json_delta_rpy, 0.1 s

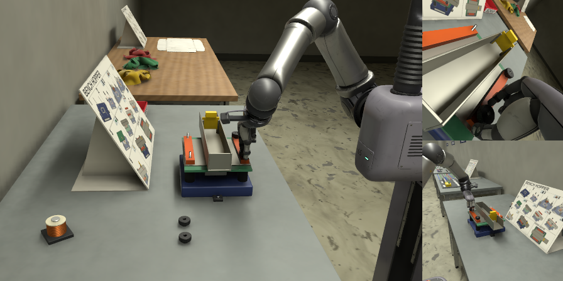R 420 -39 110, 0 0 -100, 3 -100 0, 20, tips 13 17 104, 12 62 105, 6 37 62, -8 33 55. Base. Camera 612 885 522, -11 -92 -38, -99 10 4

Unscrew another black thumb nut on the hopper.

{"arm": {"position": {"x": 0.1, "y": -0.6, "z": 0.8}, "rotation": {"roll": 0.0, "pitch": 0.0, "yaw": 0.8}, "grip": 0.22, "thumb": {"thumb_x": -0.1, "thumb_y": 3.1, "thumb_z": 0.0}, "index": {"index_x": -0.7, "index_y": -2.4, "index_z": 0.0}}}
